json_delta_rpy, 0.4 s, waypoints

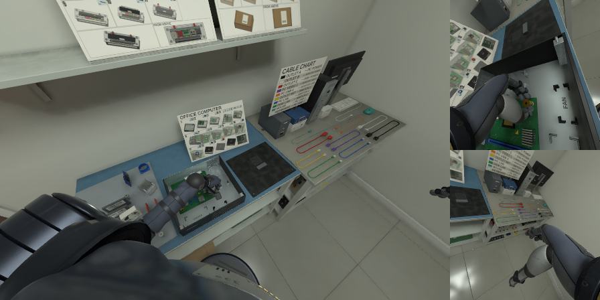R 409 -412 434, 0 0 -100, 100 0 0, 96, tips 15 -12 123, 21 106 124, 4 106 125, -13 107 122, -28 104 102. L 422 208 45, -12 3 -99, -96 24 13, 17, tips 16 -31 123, 23 -61 124, 6 -64 125, -10 -42 56, -22 -42 50. Base. Camera 121 26 788, 60 24 -76, 37 -93 0

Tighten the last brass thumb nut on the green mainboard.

{"right": {"position": {"x": 1.0, "y": 1.7, "z": 0.3}, "rotation": {"roll": -0.1, "pitch": 0.0, "yaw": 0.0}}, "left": {"position": {"x": 0.1, "y": 0.9, "z": -0.4}, "rotation": {"roll": 0.3, "pitch": -0.2, "yaw": 0.0}, "grip": 0.19, "thumb": {"thumb_x": -0.9, "thumb_y": 2.5, "thumb_z": 1.1}, "index": {"index_x": 0.0, "index_y": -0.1, "index_z": 2.0}, "middle": {"middle_x": 0.0, "middle_y": 4.0, "middle_z": 1.0}, "ring": {"ring_x": 0.0, "ring_y": 2.0, "ring_z": 10.2}, "little": {"little_x": 1.0, "little_y": 2.3, "little_z": 9.2}}, "base": {"forward": 0.0, "left": 0.1, "turn_left": 0.0}}
